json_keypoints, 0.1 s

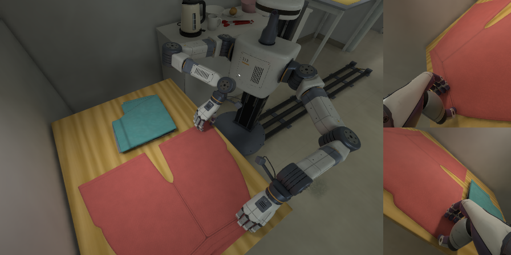R 485 -7 16, 0 0 -100, 97 -25 0, 44, tips 15 18 124, 21 76 126, 4 76 125, -12 77 122, -28 79 109. L 701 347 17, 1 0 -100, -97 25 -1, 44, tips 15 -18 124, 21 -76 125, 4 -76 125, -12 -77 122, -27 -79 109. Base. Camera 950 292 706, -47 -40 -79, -66 75 1
{"right": {"points": [485.7, -7.4, 136.2, 454.6, 1.1, 16.3, 516.2, -15.1, 16.1], "thumb": [15.2, 17.7, 124.5], "index": [20.9, 76.4, 125.6], "middle": [4.0, 76.3, 125.1], "ring": [-12.4, 76.8, 121.8], "little": [-27.7, 78.9, 109.0]}, "left": {"points": [699.7, 347.1, 136.5, 669.9, 355.5, 16.3, 731.5, 339.4, 16.8], "thumb": [15.3, -17.5, 124.0], "index": [20.9, -76.5, 125.2], "middle": [4.1, -76.0, 125.1], "ring": [-12.4, -77.0, 121.7], "little": [-27.5, -79.2, 109.1]}, "base": [0.0, 0.0, 0.000]}

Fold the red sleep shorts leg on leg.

{"right": {"points": [486.1, -7.3, 131.9, 454.4, 1.1, 12.2, 516.3, -15.1, 11.7], "thumb": [15.3, 16.9, 124.6], "index": [20.9, 76.5, 125.7], "middle": [4.1, 76.0, 124.8], "ring": [-12.5, 76.6, 121.7], "little": [-27.7, 79.0, 109.0]}, "left": {"points": [700.2, 347.1, 131.8, 669.7, 355.6, 11.7, 731.8, 339.4, 12.0], "thumb": [15.3, -17.0, 123.8], "index": [20.9, -76.1, 125.4], "middle": [4.1, -76.4, 125.4], "ring": [-12.4, -76.8, 121.6], "little": [-27.5, -78.8, 109.1]}, "base": [-0.2, 0.1, 0.000]}
